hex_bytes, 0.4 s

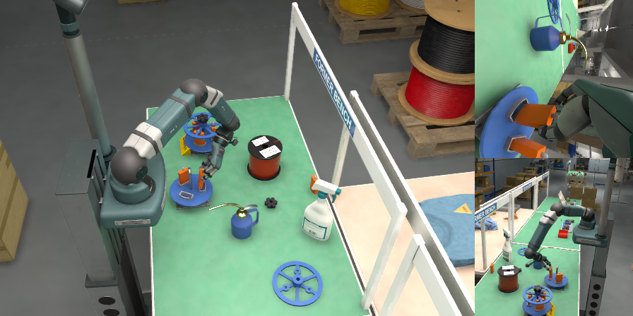R -141 1410 1365, -69 72 -10, 14 0 -99, 28, tips 15 17 124, 15 75 125, 6 45 63. Base. Camera 2420, 0 70 72, 100 0 0

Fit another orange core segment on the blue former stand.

82B7FE820800800800DD8800800800800800800800800800800800800
